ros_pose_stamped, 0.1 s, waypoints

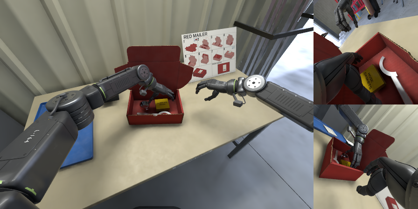R 580 -214 917, 23 35 -91, 50 75 42, 39, tips 13 13 104, 17 65 105, 3 65 105, -10 66 102, -23 68 92. L 612 -24 842, 0 -1 -100, -13 99 -1, 81, tips 13 22 96, 17 -101 96, 3 -102 98, -11 -102 95, -24 -99 77. Base. Head 0 47. Camera 134 -2 1336, 68 0 -73, 0 -100 0
right_pose: {position: {x: 0.5799, y: -0.2137, z: 0.9170}, orientation: {x: 0.283, y: 0.935, z: 0.206, w: 0.063}}
right_gripper: {position: 0.0394}
right_thumb: {thumb_x: 0.0127, thumb_y: 0.0131, thumb_z: 0.1041}
right_index: {index_x: 0.0171, index_y: 0.0651, index_z: 0.1051}
right_middle: {middle_x: 0.0033, middle_y: 0.0651, middle_z: 0.1046}
right_ring: {ring_x: -0.0104, ring_y: 0.0657, ring_z: 0.1018}
right_little: {little_x: -0.0230, little_y: 0.0680, little_z: 0.0918}
left_pose: {position: {x: 0.6122, y: -0.0244, z: 0.8423}, orientation: {x: -0.067, y: 0.998, z: -0.003, w: 0.002}}
left_gripper: {position: 0.0806}
left_thumb: {thumb_x: 0.0130, thumb_y: 0.0225, thumb_z: 0.0960}
left_index: {index_x: 0.0172, index_y: -0.1014, index_z: 0.0964}
left_middle: {middle_x: 0.0030, middle_y: -0.1022, middle_z: 0.0983}
left_ring: {ring_x: -0.0107, ring_y: -0.1024, ring_z: 0.0948}
left_little: {little_x: -0.0238, little_y: -0.0987, little_z: 0.0772}
base: {forward: 0.0000, left: 0.0000, turn_left: 0.000}
head: {pan: 0.002, tilt: 0.822}

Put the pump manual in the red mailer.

right_pose: {position: {x: 0.5799, y: -0.2138, z: 0.9170}, orientation: {x: 0.279, y: 0.936, z: 0.204, w: 0.063}}
right_gripper: {position: 0.0386}
right_thumb: {thumb_x: 0.0128, thumb_y: 0.0131, thumb_z: 0.1041}
right_ring: {ring_x: -0.0104, ring_y: 0.0656, ring_z: 0.1017}
right_little: {little_x: -0.0229, little_y: 0.0685, little_z: 0.0918}
left_pose: {position: {x: 0.6044, y: -0.0005, z: 0.8739}, orientation: {x: -0.069, y: 0.998, z: 0.000, w: 0.000}}
left_thumb: {thumb_x: 0.0126, thumb_y: 0.0230, thumb_z: 0.0957}
left_middle: {middle_x: 0.0031, middle_y: -0.1022, middle_z: 0.0983}
left_ring: {ring_x: -0.0106, ring_y: -0.1023, ring_z: 0.0950}
left_little: {little_x: -0.0236, little_y: -0.0989, little_z: 0.0773}
base: {forward: 0.0003, left: 0.0006, turn_left: 0.000}
head: {pan: -0.001, tilt: 0.822}
